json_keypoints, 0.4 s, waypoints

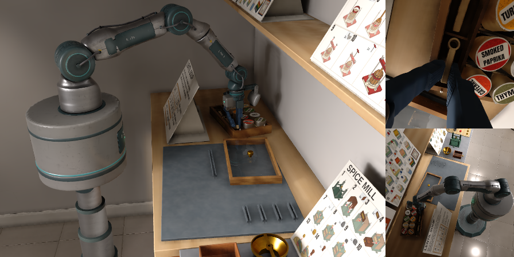R 668 234 47, 3 0 -100, 98 19 3, 10. Base. Camera 329 -1423 847, 7 90 -43, 99 -10 -4
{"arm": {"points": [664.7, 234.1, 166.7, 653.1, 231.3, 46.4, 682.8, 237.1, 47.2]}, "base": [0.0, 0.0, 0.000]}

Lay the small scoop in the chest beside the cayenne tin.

{"arm": {"points": [665.0, 234.0, 166.9, 646.0, 229.8, 46.3, 690.5, 238.4, 47.5]}, "base": [0.0, -0.1, 0.000]}
